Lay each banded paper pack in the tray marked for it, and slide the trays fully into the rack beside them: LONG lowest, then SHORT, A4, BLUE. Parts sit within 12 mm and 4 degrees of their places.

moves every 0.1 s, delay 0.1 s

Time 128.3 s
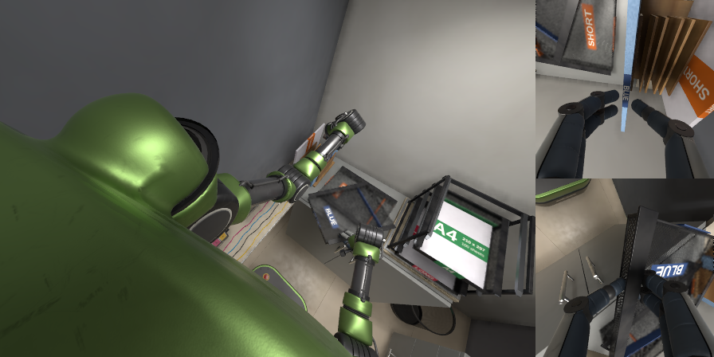C558 R585720299488589545455455577000t500494643i512512646m488508645e548662209 L581673406531593521427510567017t500518645i512484646m488484646e515633323

R525499468496467497500
R531499468498468498500t500517491i500481491m500491496
R535499471499472498500
R535499475500479499500t500518490i500480490m500490496
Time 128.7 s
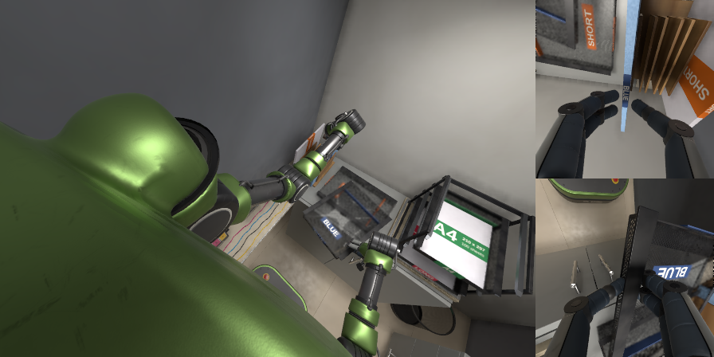C558 R593720289476591535430459559000t500494643i512512646m488508644e548662206 L581673406531593521427510567017t500518645i512484646m488484646e515633323

R526499483500491499500
R514499490500502499500t500519489i500479490m500489495
R505499496500506499500m500487494
Rt500520488
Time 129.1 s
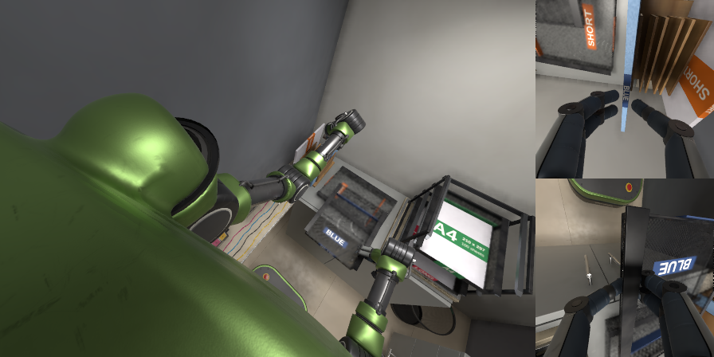C558 R601720284473591532425459551000t500494643i512510645m488508645e549662206 L581673406531593521427510567017t500518645i512484646m488484646e514633323

Rt500521487i500480490m500485493
R499499499500501500500
Rt500522486i500479489m500484492
hold
hold
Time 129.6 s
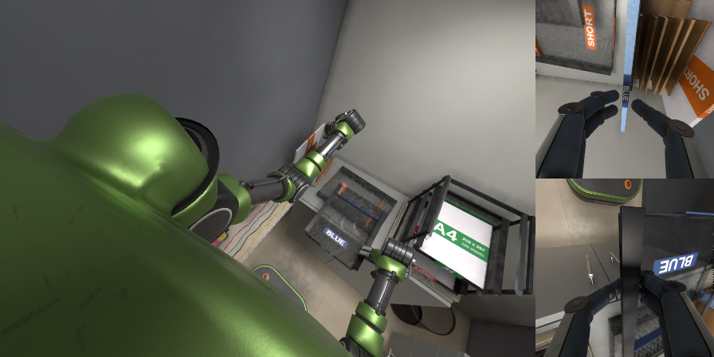C558 R601720283475591533426460554000t500495642i512509645m488508645e549662206 L581673406531593521427510567017t500518645i512484646m488484646e515633323

hold
hold
R498499499
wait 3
L499509499
L499518499t500496500i500504500m500504500
L498526499i500505500m500505500
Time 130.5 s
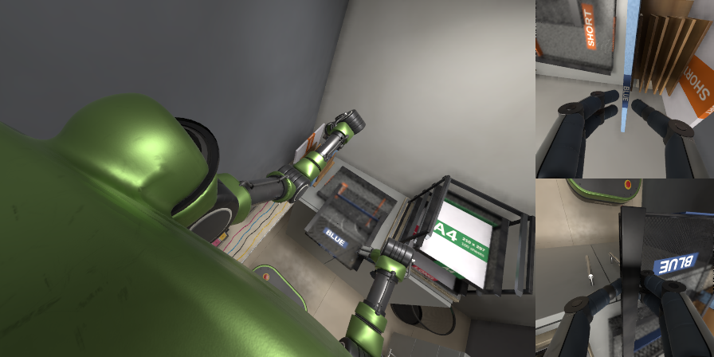C558 R601720283475591533426460554000t500495642i512510645m488508645e549662206 L581674406531593521427510567017t500518645i512484646m488484646e515633323

R500499500 L499525499t500495500
L499518499t500495500i500505500m500505500
Lt500495500i500505500m500505500
Lt500499500i500501500m500501500
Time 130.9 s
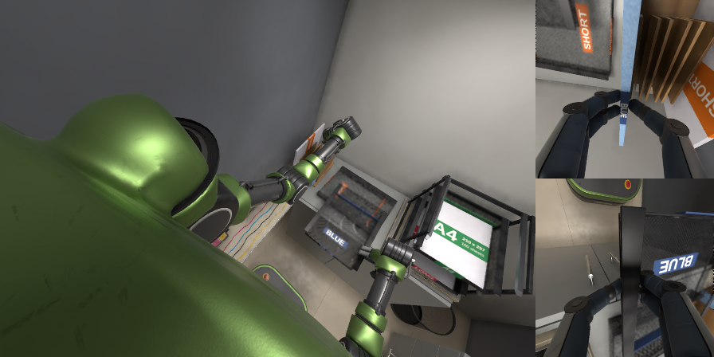C558 R601720284475591533426460554000t500495642i512509645m488508645e549662206 L581681406531593521427510567007t500513646i512489647m488489647e514634323

Lt500489495i500509496m500509496
Lt500478488i500517491m500517491
Lt500471482i500524487m500523487
Lt500473483i500523488
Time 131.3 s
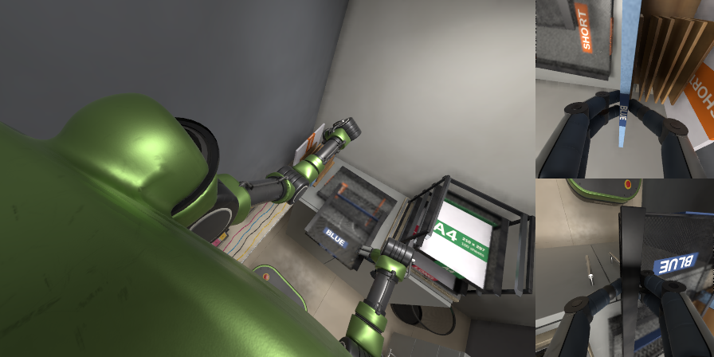C558 R601720284475591533426460554000t500495642i512509645m488508645e549662206 L581681406531593521427510567004t500511645i512490646m488490646e514634323

L498498499t500473483i500523488m500523488
L498495499t500473484
Rt500522487i500478488 L499489499
L499477500
L500462500
L499444499
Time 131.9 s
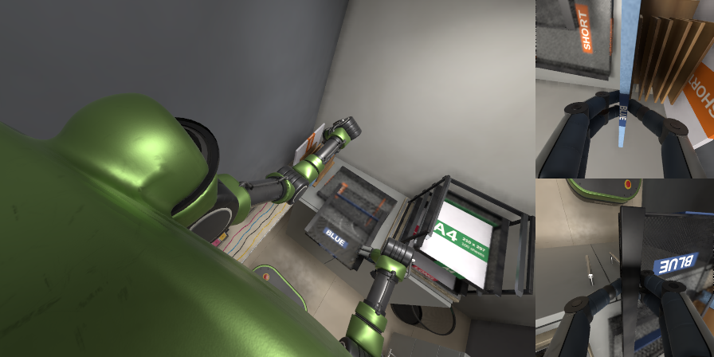C558 R601720283475591533426460554000t500495642i512509645m488508645e549662205 L581680406531593520427510567003t500510644i512490646m488490646e514634322

L499429499
L499419497498501497500
L498421495494501493500
L497442492489502486500
